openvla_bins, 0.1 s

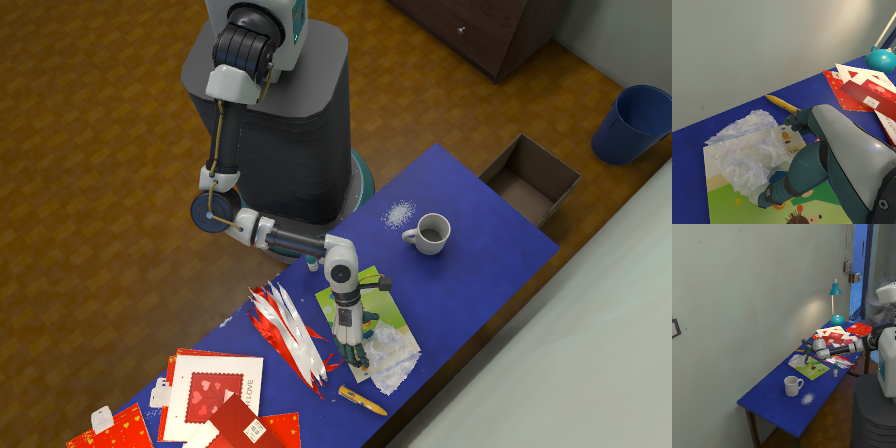R 81 278 1130, 44 48 76, -28 88 -39, 96, tips 15 -11 123, 21 105 125, 4 105 126, -13 105 122, -28 103 103. Camera 1205, -5 -39 -92

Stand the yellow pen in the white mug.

120 142 121 131 130 135 255 128 128 128 128 128 128 128 128 128 128 128 128 128 128 128
